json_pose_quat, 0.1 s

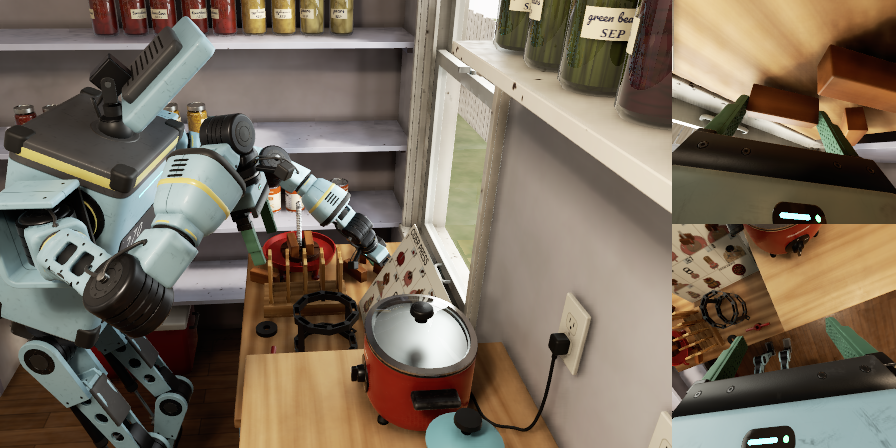R 443 -234 490, 26 0 -97, 0 -100 0, 110. L 679 426 42, 41 34 -85, -65 76 -1, 93. Base. Camera 638 -1146 1004, -6 89 -46, 100 8 1
{"right": {"position": [0.443, -0.234, 0.490], "rotation": [0.000, 0.991, 0.001, 0.131], "gripper": 0.110}, "left": {"position": [0.679, 0.426, 0.042], "rotation": [0.262, -0.337, 0.900, 0.092], "gripper": 0.093}, "base": [0.000, 0.000, 0.000]}

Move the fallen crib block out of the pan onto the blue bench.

{"left": {"position": [0.679, 0.426, 0.040], "rotation": [0.262, -0.338, 0.899, 0.092], "gripper": 0.082}}
